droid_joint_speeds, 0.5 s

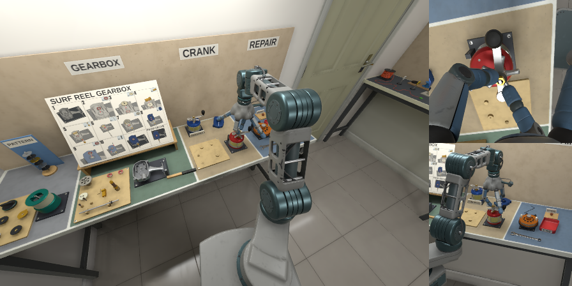R joints 29 -34 18 89 0 73 -136, 603 -41 136, 0 0 -100, -78 62 0, 14, tips 0 -16 158, 124 0 138, 0 17 157, -124 0 138. Torso joints 544. Camera 19 154 667, 68 -8 -72, -11 -99 0

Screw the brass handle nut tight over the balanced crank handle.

[-0.05, 0.06, -0.02, 0.04, 0.00, -0.03, 0.43, 1.00, 0.000, 0.021, 0.001, 0.000, 0.000, 0.000, 0.000, -0.019, 0.000, 0.000, 0.000, 0.000, 0.000]
